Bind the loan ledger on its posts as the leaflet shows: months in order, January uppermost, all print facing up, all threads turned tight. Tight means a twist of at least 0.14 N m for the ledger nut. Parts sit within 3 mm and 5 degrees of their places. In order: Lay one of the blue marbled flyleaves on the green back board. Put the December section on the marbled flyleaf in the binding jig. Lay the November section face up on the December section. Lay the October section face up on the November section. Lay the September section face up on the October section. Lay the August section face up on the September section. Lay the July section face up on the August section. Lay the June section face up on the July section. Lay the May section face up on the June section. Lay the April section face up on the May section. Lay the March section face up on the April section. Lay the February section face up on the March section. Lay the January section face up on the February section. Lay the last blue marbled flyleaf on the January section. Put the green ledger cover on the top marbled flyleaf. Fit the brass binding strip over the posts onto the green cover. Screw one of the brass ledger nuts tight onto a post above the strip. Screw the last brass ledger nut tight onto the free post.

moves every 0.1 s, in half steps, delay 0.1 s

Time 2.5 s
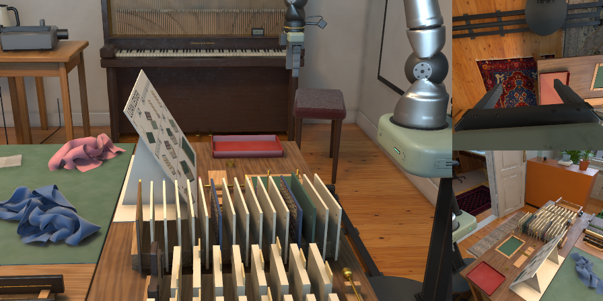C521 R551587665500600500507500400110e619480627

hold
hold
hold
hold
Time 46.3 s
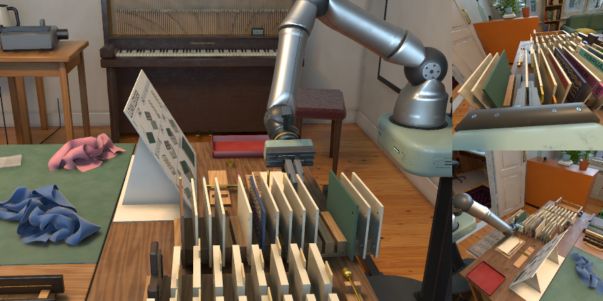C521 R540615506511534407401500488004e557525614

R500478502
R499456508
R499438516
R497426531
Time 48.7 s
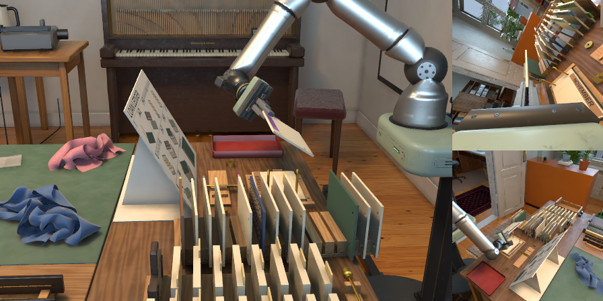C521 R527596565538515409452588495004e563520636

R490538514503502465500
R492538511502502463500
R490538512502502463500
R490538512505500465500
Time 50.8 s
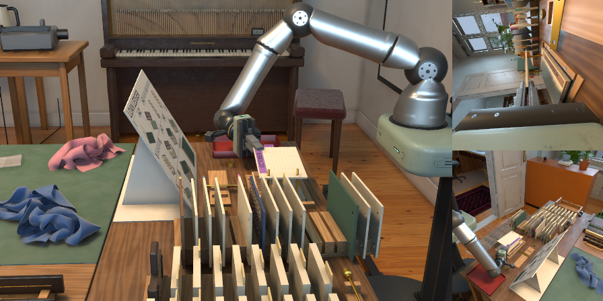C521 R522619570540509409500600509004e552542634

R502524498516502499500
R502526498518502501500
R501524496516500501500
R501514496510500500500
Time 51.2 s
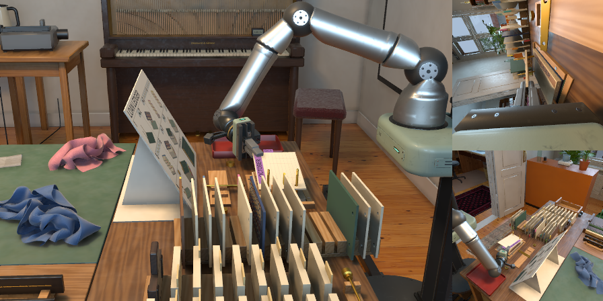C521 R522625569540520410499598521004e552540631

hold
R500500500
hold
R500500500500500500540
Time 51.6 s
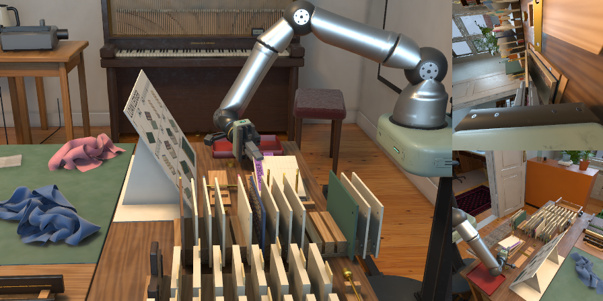C521 R522626569540522411499597524004e552540630

R500500500500500500540
R500500500500500500536
hold
hold
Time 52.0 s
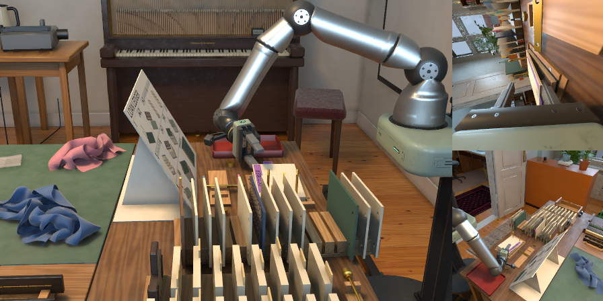C521 R522626569540523411499597524055e552540630

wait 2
R499500508
R499500516
R497500531
R494498541
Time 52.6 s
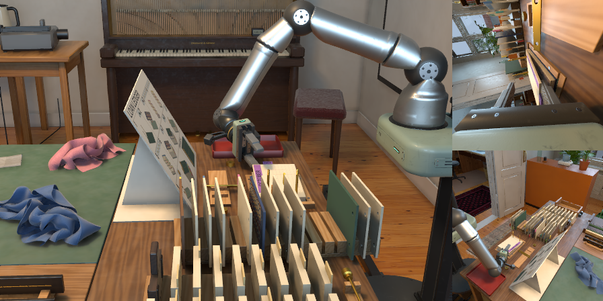C521 R522626571540523411499597524055e552540631

R493492535499500506500
R494482523496498515460
R495472505496496523460e512476514
R494464489494494529469
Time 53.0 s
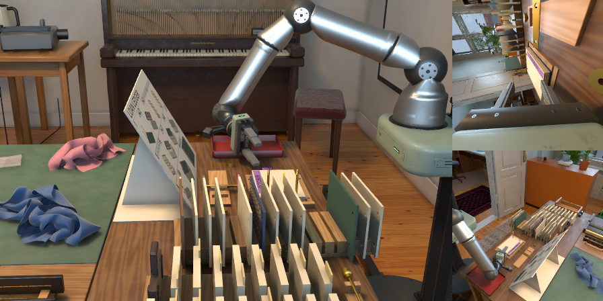C521 R521623578539524411491597522028e554537636

R495458483493494533500
R495458481493496533500
R494460477491496534500
R493464471491494534500
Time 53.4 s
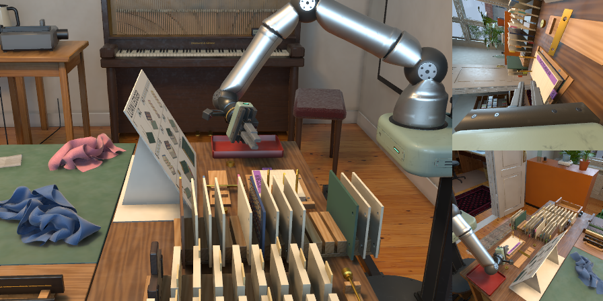C521 R520614574535529411466593517012e558528635

R491474459493494533500
R490482449493494533500
R486488439493494533500
R486492435493496533500
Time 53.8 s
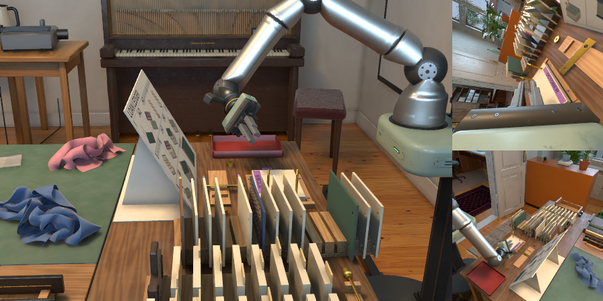C521 R517609564532533411442581509012e559524632

R485492431493496533500
R485494433491496534500
R485494433491496534500
R485492433493496533500
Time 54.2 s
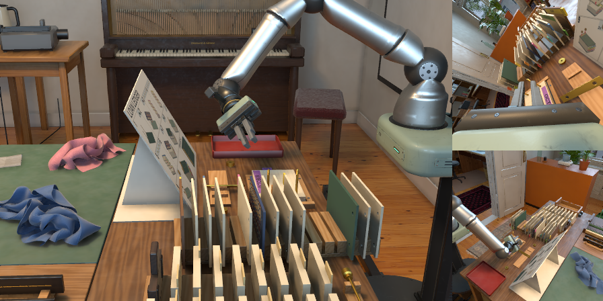C521 R515607551527534410425566503012e559524628

R485494433493496533500
R485496433493494533500
R486500437493494535500
R486506439493496535500
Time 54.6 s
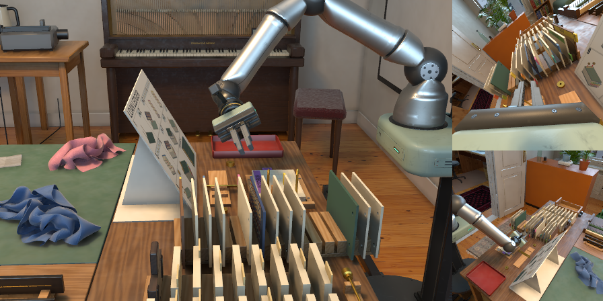C521 R511606534521536409409541495012e557526622

R487510441493496533500
R487514443493496532500
R488514447493496532500
R491514453493496530500
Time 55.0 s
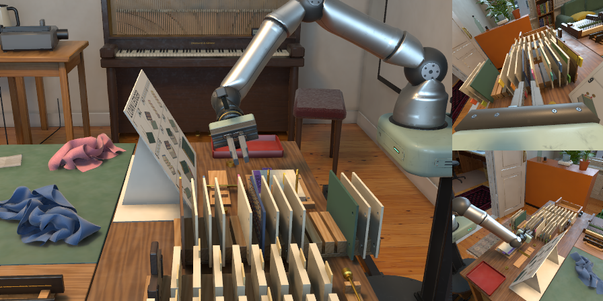C521 R508608521515535408402516490012e554531617

R492508463496498523500
R495506479496498515500
R498502490
hold
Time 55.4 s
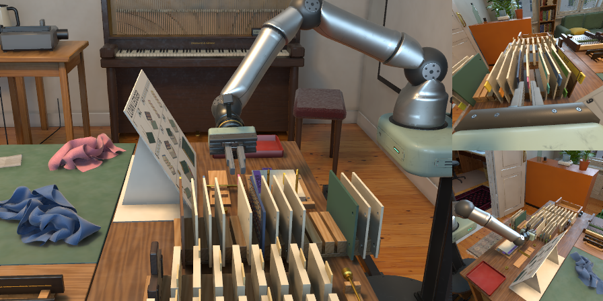C521 R507610514512534407401500487012e553534616

hold
hold
R499504494
R499506484
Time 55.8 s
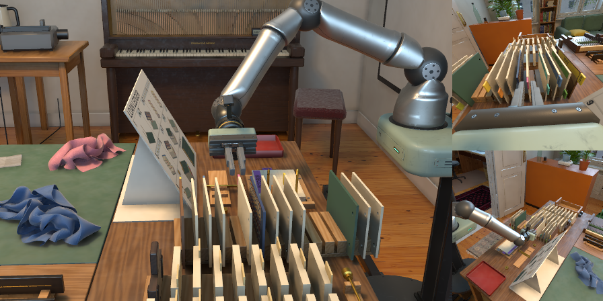C521 R507611513512534407401500488012e553535615

R502510473502502500500
R505514467
R505514467
R503512469
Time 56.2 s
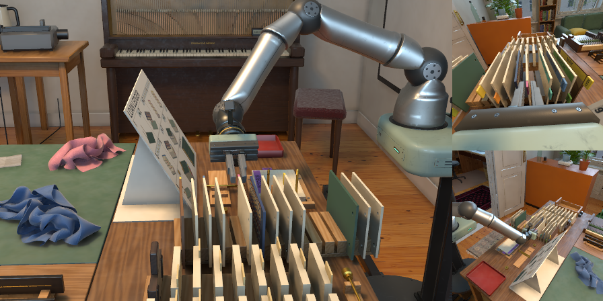C521 R507613507511535407401501488012e552537611

R504508473
R501506482
R501502492
hold
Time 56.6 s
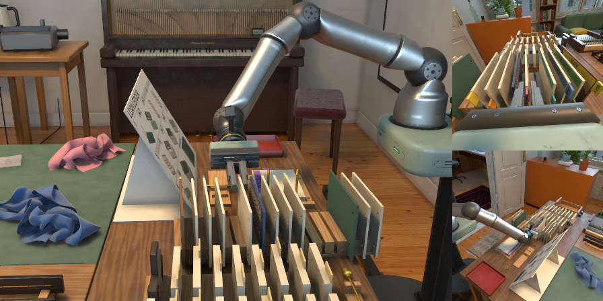C521 R508615503511535407401501488012e551539608

R500500500
R500500500500500502488
hold
hold
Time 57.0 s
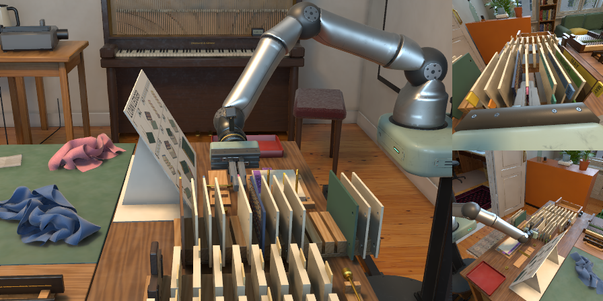C521 R508615503511535407401500488004e552539608

hold
R500498500
R500490500
R500478502
R499458508
R499438516
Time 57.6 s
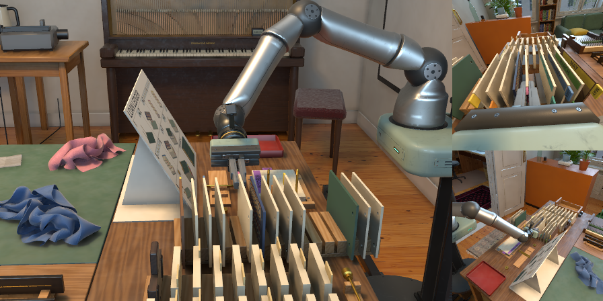C521 R508612503511535407401500488004e552537609

R497424531
R493420546
R493420556
R495422559499500496500
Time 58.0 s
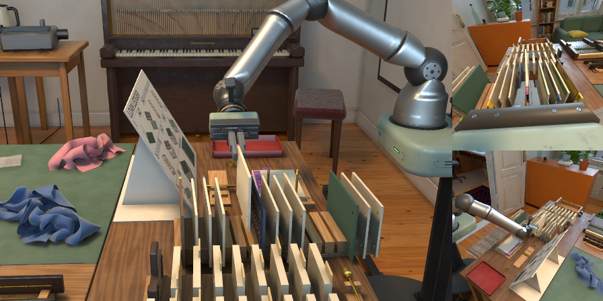C521 R507597509511535407401500489004e557525613

R498438563500500490500
R500460565501500482500
R505482568500500474500
R511498569501500467500
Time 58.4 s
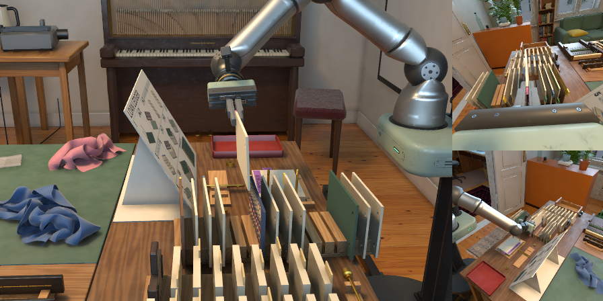C521 R507583525514535407401510489004e564515622

R511504571502500463500
R511506569502500463500
R509506571502500463500
R509506571504500463500
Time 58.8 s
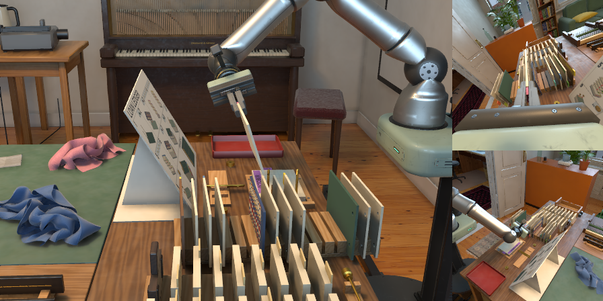C521 R509584541523531408408537490004e564515628

R511506569504500463500
R512508565502500463500
R513516555503502465500
R513522543503502465500
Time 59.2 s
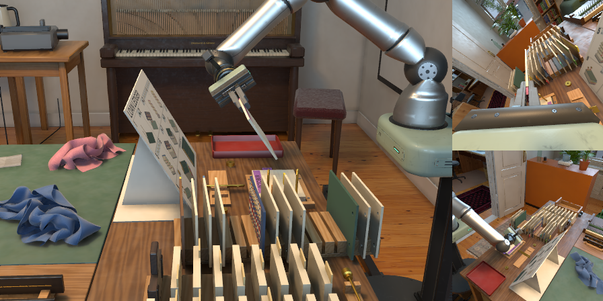C521 R512585557530526408422562492004e564518633

R515530528502500463500
R515536520502500463500
R517538516502500463500
R517538516504502463500
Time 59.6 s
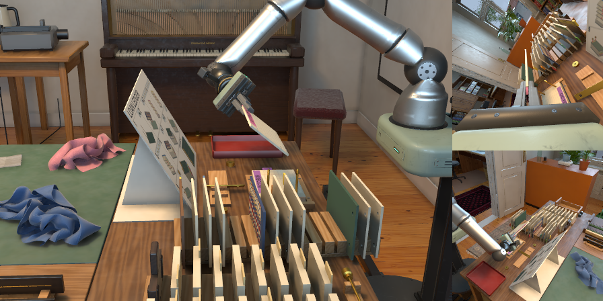C521 R514591562536520409440580494004e561522634

R517538516504502463500
R516538514502500463500
R515538516502500463500
R515538516502500463500
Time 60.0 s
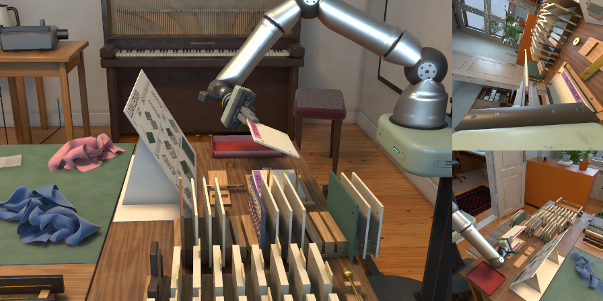C521 R518601566540510409468595497004e556531636

R517538516503502465500
R514538514503502467500
R510536511502500475500
R505534507501500484500
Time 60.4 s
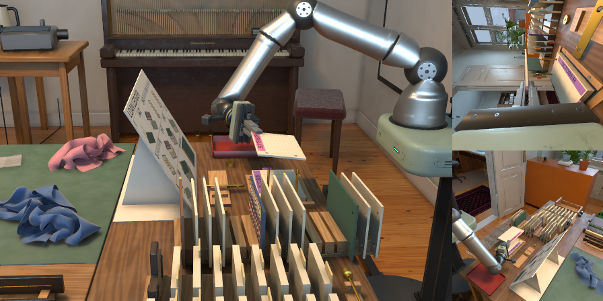C521 R522609570540502409494600500004e553539637

R505526503500500490500
R502516502
R500508500
hold
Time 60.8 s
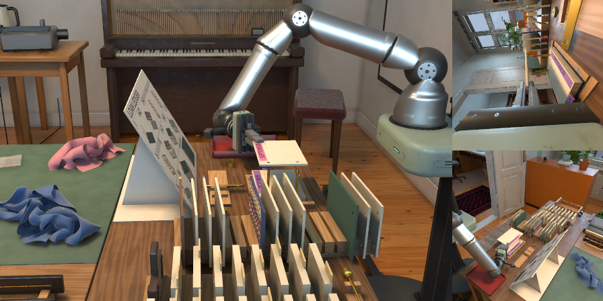C521 R522615570541500409500600500004e552543637

hold
hold
R502502500
R502504500502500500500
R502506500504500499500
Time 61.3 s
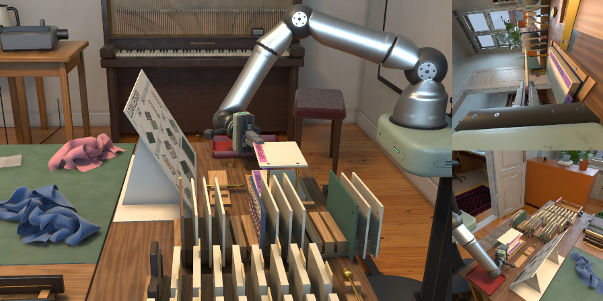C521 R523615570541501409500600501004e552543637

R500508500506500501500
R500512498508500501500
R500512498510500500500
R502510500508500501500
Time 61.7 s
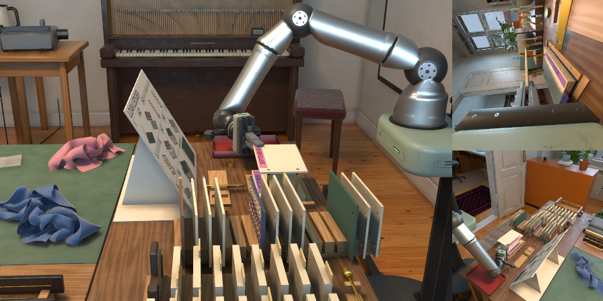C521 R523617570541506409500600506004e552542636

R504508501506500499500
R498506500504500499500
R494508499506500501500
R497514496510500500500
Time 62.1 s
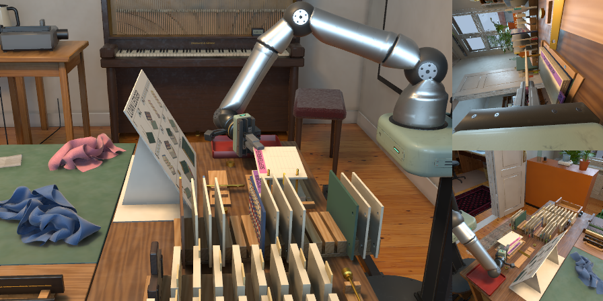C521 R522619570541511409499599512004e552541634

R501520496514500500500
R504522497516500501500
R501520496516500501500
R500512498510500500500
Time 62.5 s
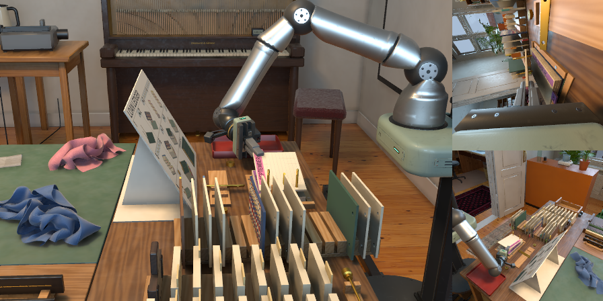C521 R523623569541521411499598522004e552539632

hold
hold
hold
R500500500500500500540
R500500500500500500540
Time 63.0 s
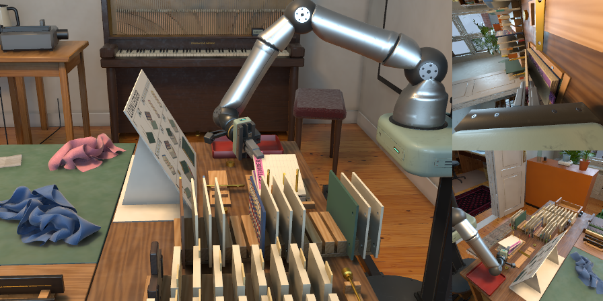C521 R523625569541524412498597525004e552538631

R500500500500500500533
hold
hold
hold
R501500504
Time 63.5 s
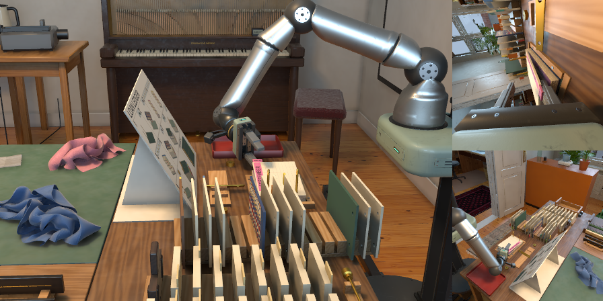C521 R523625569541524412498597525055e552538631

R500500512
R496500527
R494500541
R495498547
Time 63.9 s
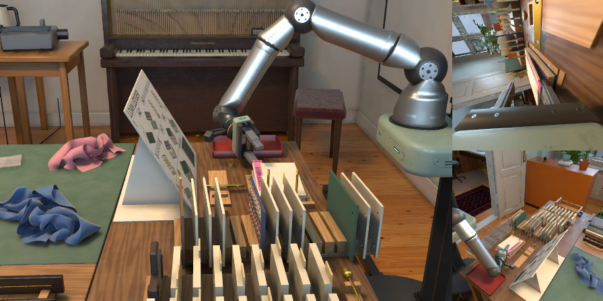C521 R522625575540524412498597525055e553539633

R495496545498500502500
R495488533498498511460
R496478513495496521460
R497468496494496527463
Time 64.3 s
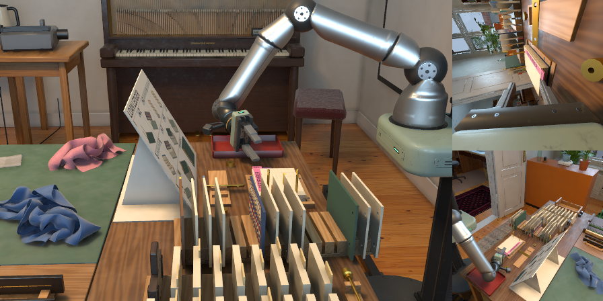C521 R521623582540525412492597524034e554538636

R498462484493496532500
R499460478491494536500e521460505
R499460478493494535500
R500464472493494533500
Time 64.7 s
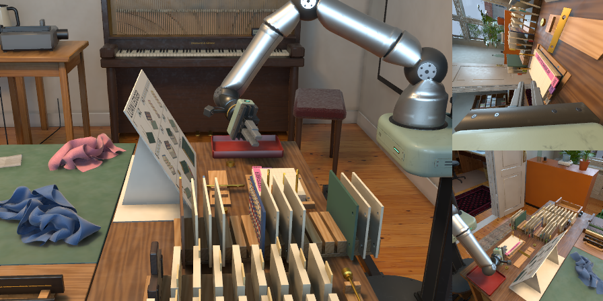C521 R521614578536529412467593517013e557530637

R499470458491494536500
R498480446491494536500
R498488438491494534500
R499492431491496534500
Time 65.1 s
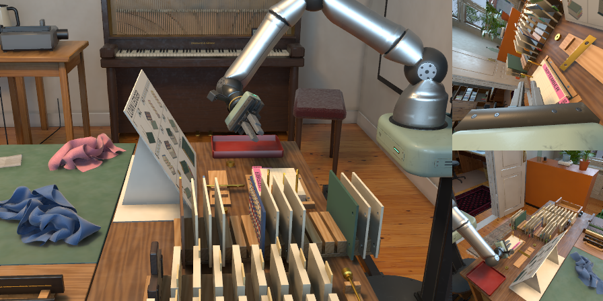C521 R520608566531533411440579509013e561522634

R501494427493496535500
R499492427493496535500
R497492428491494536500
R497494428491494536500
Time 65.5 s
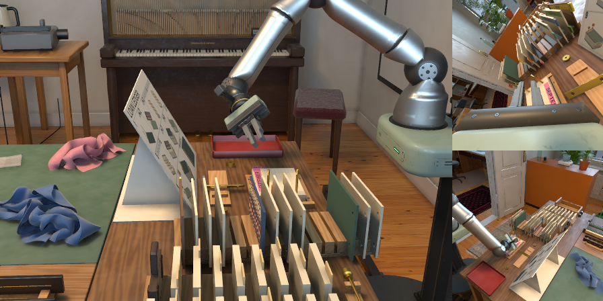C521 R520607550525536410420560501013e561520630

R499494427493496535500
R499494429493496533500
R500500433491494534500
R498508436491496536500
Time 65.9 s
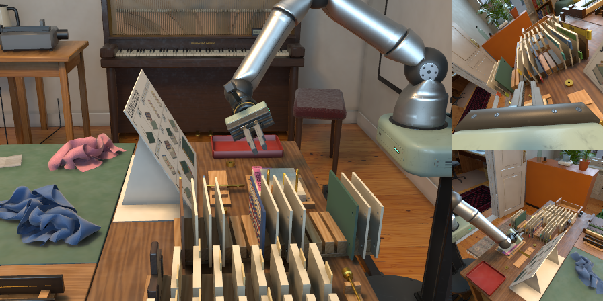C521 R520606534520536409407537494013e560521625

R498512438491496536500
R499514439493494533500
R497514444493496533500
R499512454494496529500
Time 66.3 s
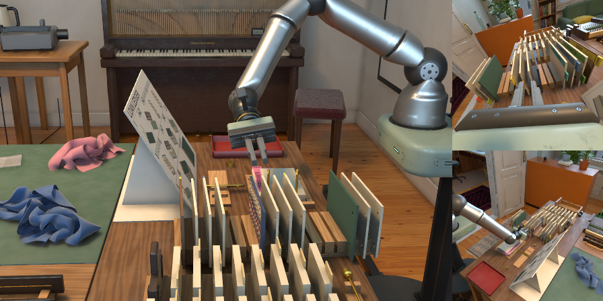C521 R519609520513535407401510489013e557526622

R499508468495498519500
R499504482498500511500
R499502494499500504500
hold
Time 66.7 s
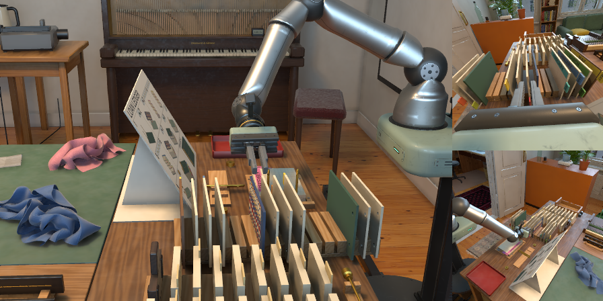C521 R519610515511534407401500488013e556529621

hold
hold
R501502494
R501506484
R504510473
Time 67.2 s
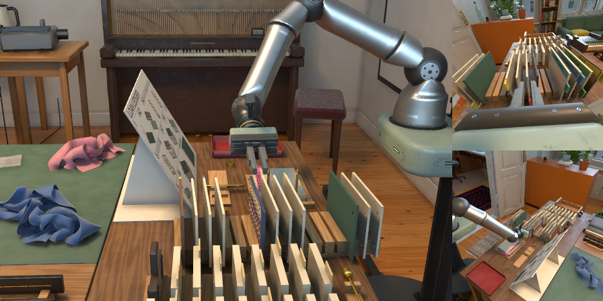C521 R519610515511534407401500488013e556529621

R505514469502500498500
R505514465
R503512467
R504510473
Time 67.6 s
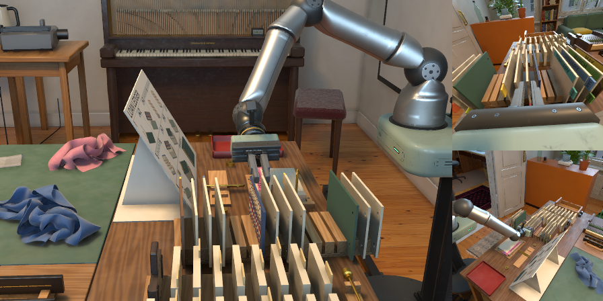C521 R520613507512535407401501488013e554533615

R501506484
R501502492
hold
hold
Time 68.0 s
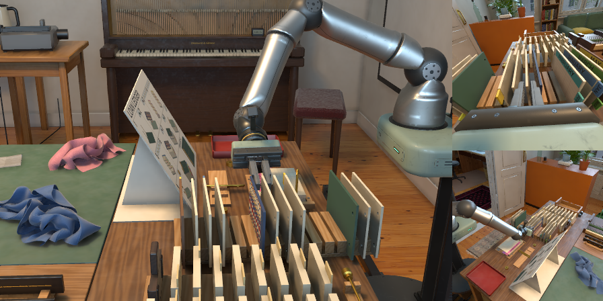C521 R521615504512535407401501488013e553534614

R500500500500500500487
hold
hold
hold
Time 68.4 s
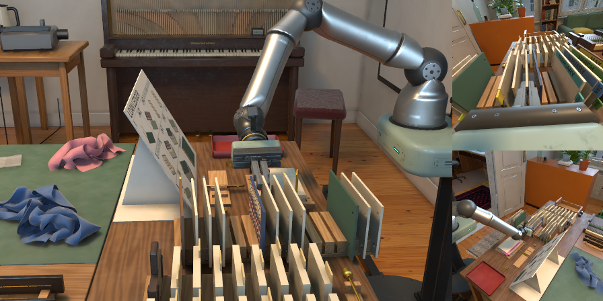C521 R521615504512535407401501488004e553534614

R500498500
R500490500
R500478500
R499458506
R499438516498500500500
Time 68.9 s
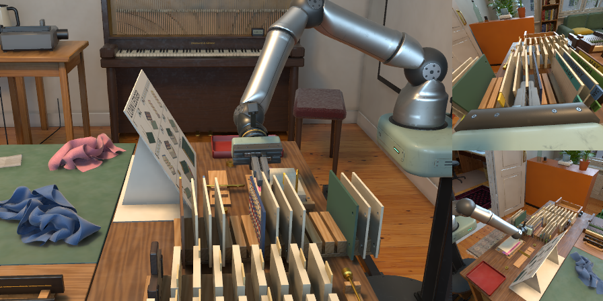C521 R521611504512535407401501488004e554532613

R497426533
R495420547
R495418556
R493422560500500498500
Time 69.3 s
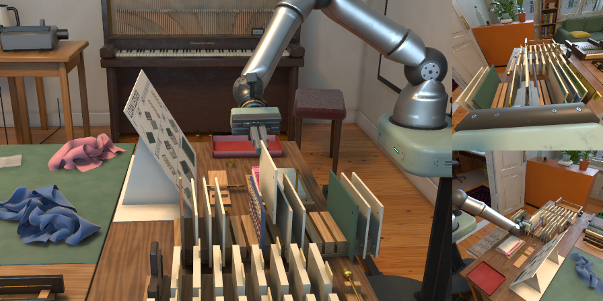C521 R520592514511534407401500488004e563516620

R494438562500500490500
R498458563501500482500
R498482565502500473500
R499498569503500467500
